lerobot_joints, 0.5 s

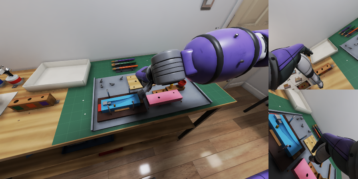R joints 129 52 -105 138 46 -81 69, 459 -144 103, 12 -25 -96, 95 31 4, 4, tips 15 33 124, 16 61 125, 6 43 74, -10 40 66. L joints 142 76 -75 106 87 -92 30, 477 353 329, 0 0 -100, -100 0 0, 96, tips 15 12 123, 21 -106 124, 4 -106 125, -13 -107 122. Torso joints 389. Base. Head -14 48. Camera 176 -19 427, 65 -16 -74, -24 -97 0
{"right_j1.pos": 129.0, "right_j2.pos": 52.0, "right_j3.pos": -105.1, "right_j4.pos": 137.5, "right_j5.pos": 45.9, "right_j6.pos": -80.6, "right_j7.pos": 69.1, "right_grip.pos": 5, "right_thumb_x.pos": 15.3, "right_thumb_y.pos": 32.8, "right_thumb_z.pos": 124.0, "right_index_x.pos": 15.6, "right_index_y.pos": 60.9, "right_index_z.pos": 124.9, "right_middle_x.pos": 6.2, "right_middle_y.pos": 43.5, "right_middle_z.pos": 74.0, "right_ring_x.pos": -10.0, "right_ring_y.pos": 40.3, "right_ring_z.pos": 65.8, "left_j1.pos": 142.1, "left_j2.pos": 75.6, "left_j3.pos": -74.9, "left_j4.pos": 106.4, "left_j5.pos": 86.9, "left_j6.pos": -92.1, "left_j7.pos": 30.3, "left_grip.pos": 100, "left_thumb_x.pos": 15.1, "left_thumb_y.pos": 12.0, "left_thumb_z.pos": 123.1, "left_index_x.pos": 21.1, "left_index_y.pos": -105.7, "left_index_z.pos": 124.2, "left_middle_x.pos": 4.0, "left_middle_y.pos": -106.2, "left_middle_z.pos": 125.3, "left_ring_x.pos": -12.5, "left_ring_y.pos": -106.9, "left_ring_z.pos": 121.5, "t1.pos": 389.1, "forward.pos": 0.0, "left.pos": 0.0, "turn_left.pos": 0.0, "pan.pos": -14.0, "tilt.pos": 48.0}

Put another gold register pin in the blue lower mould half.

{"right_j1.pos": 132.5, "right_j2.pos": 40.7, "right_j3.pos": -113.4, "right_j4.pos": 116.8, "right_j5.pos": 61.6, "right_j6.pos": -107.3, "right_j7.pos": 99.5, "right_grip.pos": 5, "right_thumb_x.pos": 15.3, "right_thumb_y.pos": 31.9, "right_thumb_z.pos": 124.3, "right_index_x.pos": 15.3, "right_index_y.pos": 61.5, "right_index_z.pos": 124.9, "right_middle_x.pos": 6.2, "right_middle_y.pos": 43.3, "right_middle_z.pos": 74.3, "right_ring_x.pos": -10.0, "right_ring_y.pos": 40.4, "right_ring_z.pos": 66.1, "left_j1.pos": 141.9, "left_j2.pos": 75.7, "left_j3.pos": -75.1, "left_j4.pos": 106.6, "left_j5.pos": 86.9, "left_j6.pos": -91.8, "left_j7.pos": 30.4, "left_grip.pos": 100, "left_thumb_x.pos": 15.1, "left_thumb_y.pos": 12.0, "left_thumb_z.pos": 123.1, "left_index_x.pos": 21.1, "left_index_y.pos": -105.7, "left_index_z.pos": 124.2, "left_middle_x.pos": 4.0, "left_middle_y.pos": -106.2, "left_middle_z.pos": 125.3, "left_ring_x.pos": -12.5, "left_ring_y.pos": -106.9, "left_ring_z.pos": 121.5, "t1.pos": 389.9, "forward.pos": 0.0, "left.pos": -0.1, "turn_left.pos": 0.0, "pan.pos": -14.0, "tilt.pos": 47.9}
